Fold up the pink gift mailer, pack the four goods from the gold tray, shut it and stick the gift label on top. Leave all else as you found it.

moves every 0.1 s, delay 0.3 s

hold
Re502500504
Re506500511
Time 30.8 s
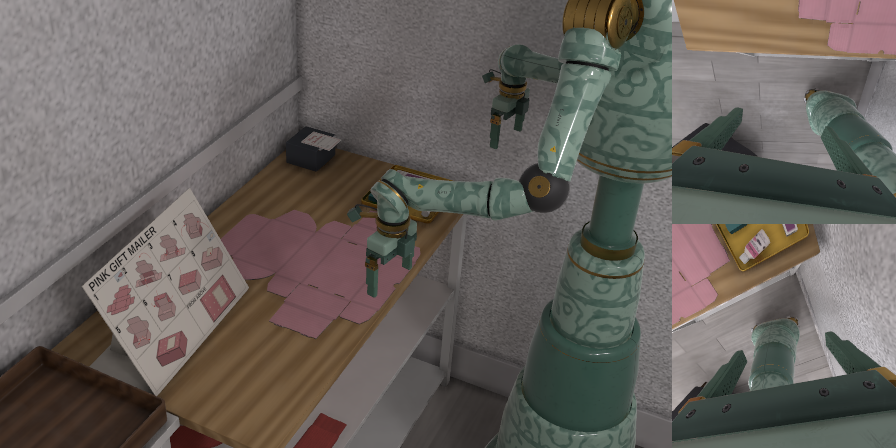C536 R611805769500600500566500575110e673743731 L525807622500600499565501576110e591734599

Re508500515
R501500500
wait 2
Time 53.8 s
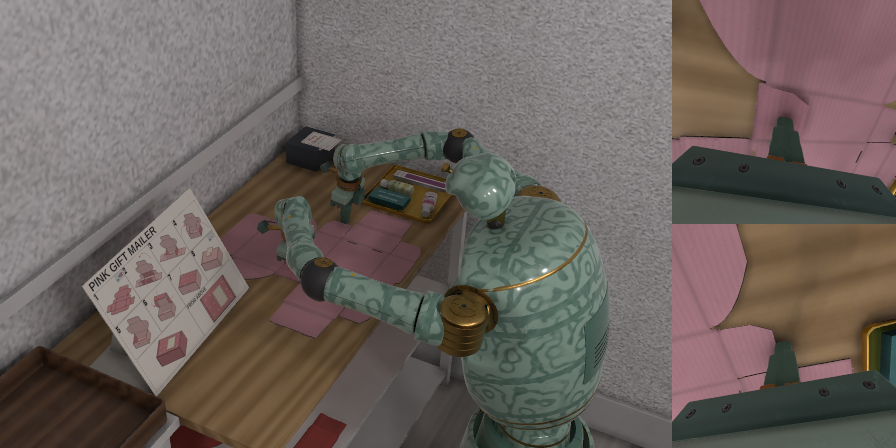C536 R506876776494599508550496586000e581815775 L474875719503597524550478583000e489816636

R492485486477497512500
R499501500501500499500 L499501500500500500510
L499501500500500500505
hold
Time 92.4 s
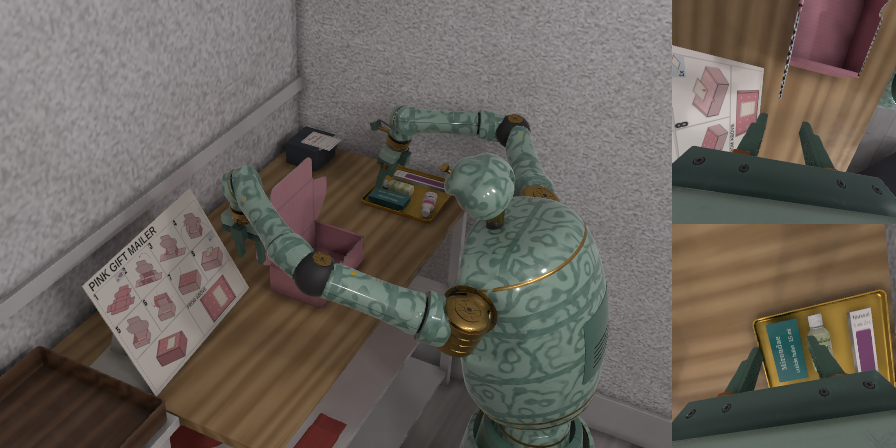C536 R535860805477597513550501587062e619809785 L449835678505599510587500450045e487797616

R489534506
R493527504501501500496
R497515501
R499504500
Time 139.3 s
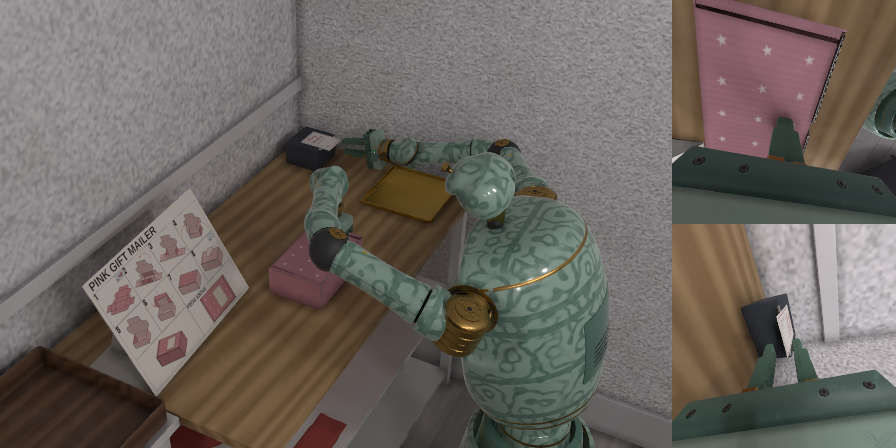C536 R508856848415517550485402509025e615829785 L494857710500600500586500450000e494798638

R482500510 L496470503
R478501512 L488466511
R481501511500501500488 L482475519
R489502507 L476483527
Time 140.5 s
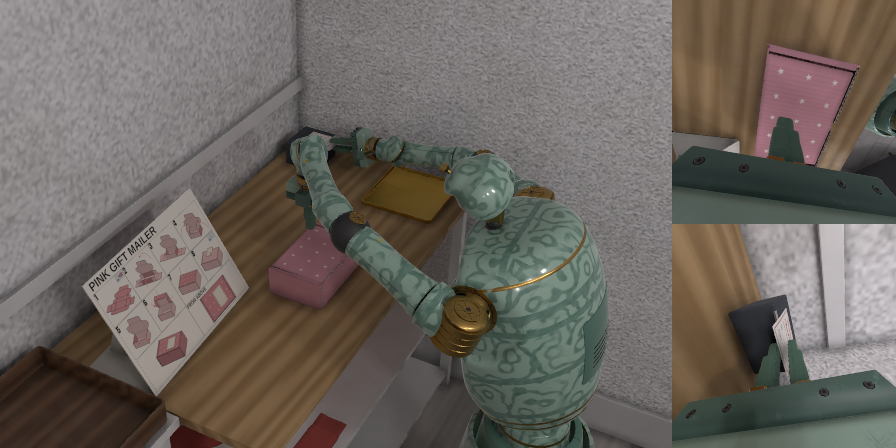C536 R498857853415517550486401509013e601835782 L482843722501600500586499450000e506799654

R501498500
R502488499
R502476497
R503473486
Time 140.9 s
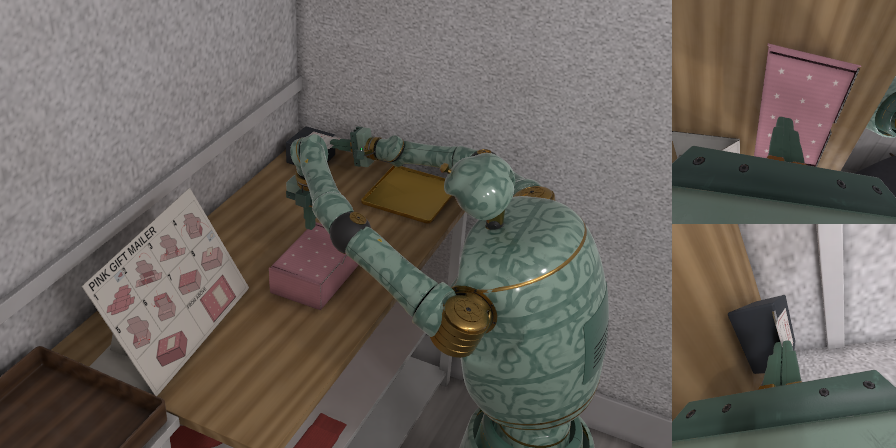C536 R498857853415517550486401509000e602835782 L482843722500600500586500450000e506799655

R502478473
R502485460
R501490450
R501492445
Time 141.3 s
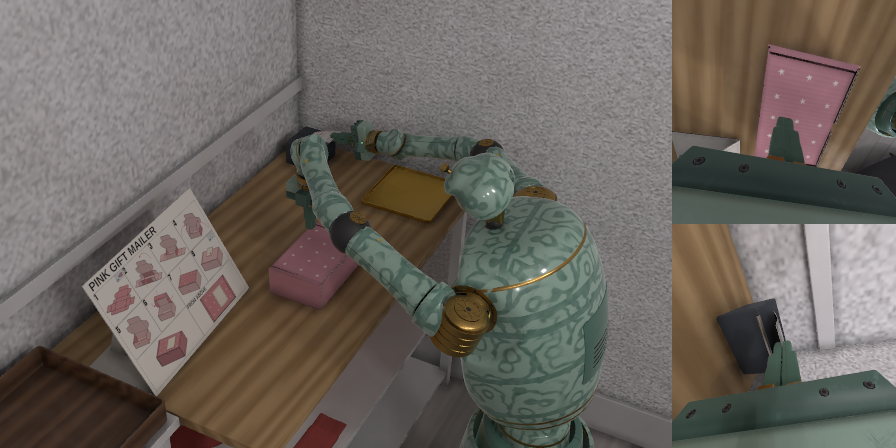C536 R499850851415517550486401509000e604825784 L482843722500600500586500450000e506799655

R501492444e514487500
R500492443e510498501
R499492442500499499500e506501501
R498493441
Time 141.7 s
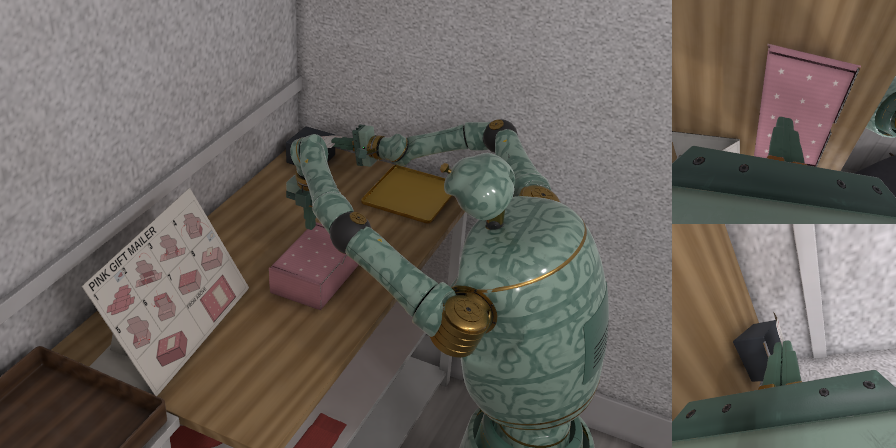C536 R499845832416517551486401509000e611812785 L482843722500600500586500450000e506799655

R499493442500499499500
R499495442
R499495442499499499500e484494497
R498496442e477493495
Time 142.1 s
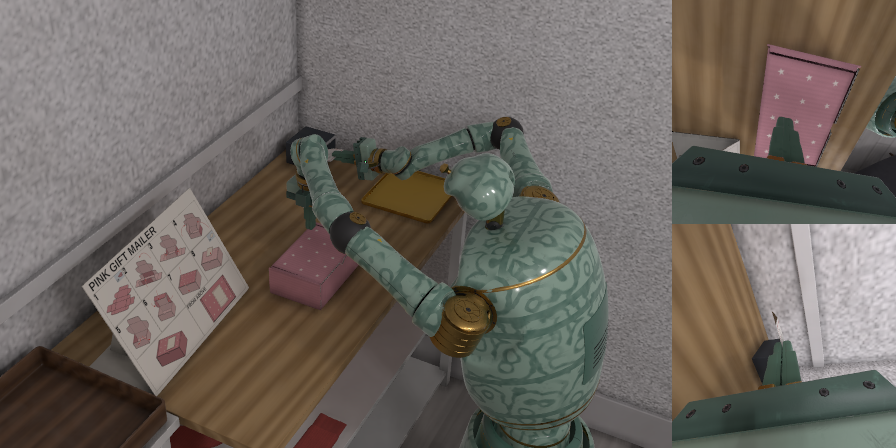C536 R499842808416518550485402510000e614811785 L482843722500600500586500450000e506799655

R498496441500500499500e472494494
R499498441500500499500e468495492
R499499441499499499500e466495490
R499499441e462497487
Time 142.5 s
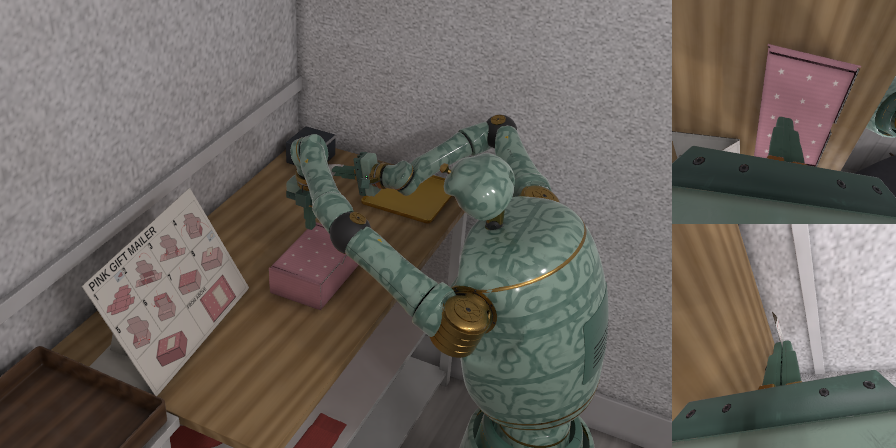C536 R498841784416520550483402511000e608808784 L482843722500600500586500450000e506799655

R499501441e457501483
R498502441e454505480
R499502441e452506474
R500504443
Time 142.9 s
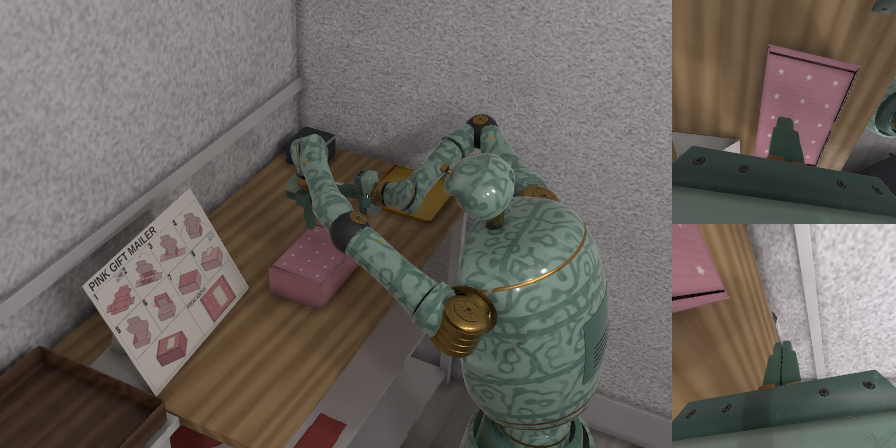C536 R498841760416522549481402512000e594807780 L482843722500600500586500450000e506799655

R500505443501500501500
R500506443e454513460
R500505447501500501500e460509459
R500502466e476506473
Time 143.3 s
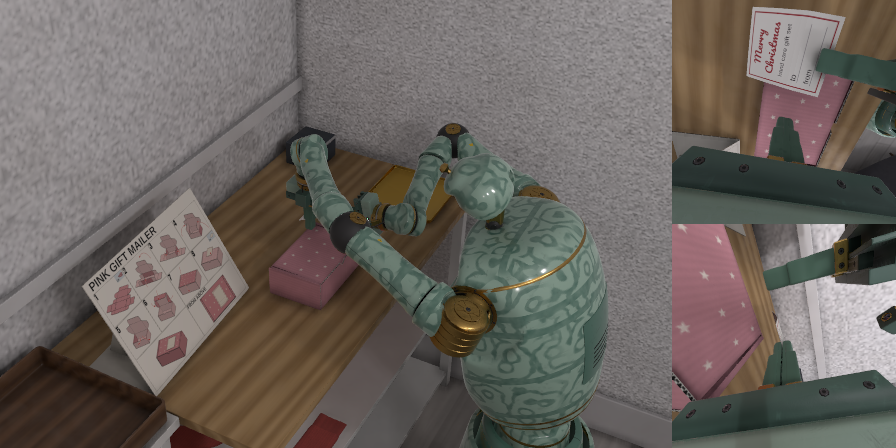C536 R497842736416522549481402512000e575809770 L482843722500600500586500450000e506799655

hold
hold
R501499501
hold
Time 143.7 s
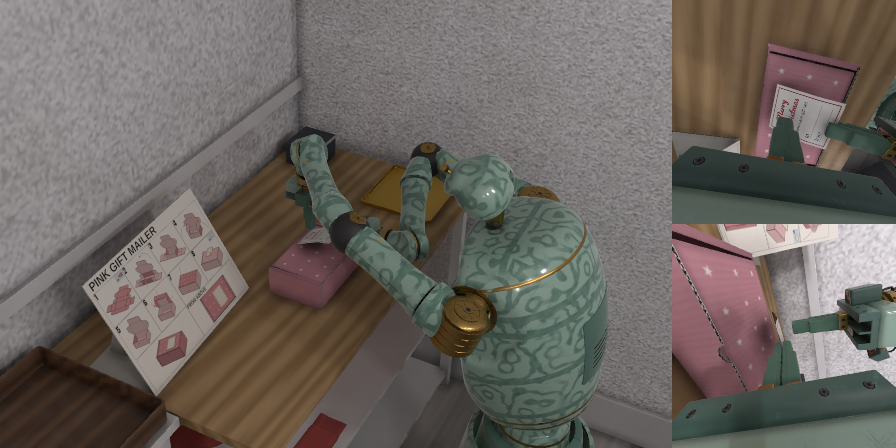C536 R497844715416521549482402511000e559814756 L482843722500600500586500450000e506799655

hold
R501508499
R501516499500499500500 L501502500
R501519498 L502514498e491510494
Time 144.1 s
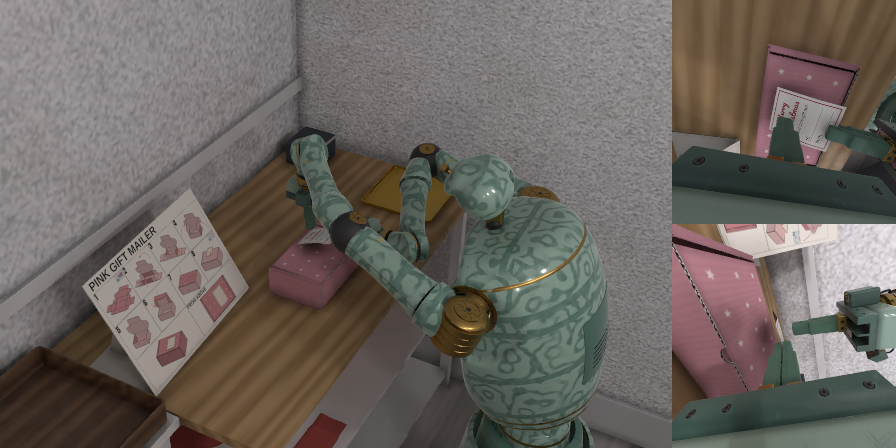C536 R497844715416521549482402511000e559814756 L482843722500600500586500450000e506799655

R501517498500499501500 L502526497500499500500e486517490
R501511498500499500500 L502529497e488515490
L502524497500499500500e491512493
L502518498e495509496
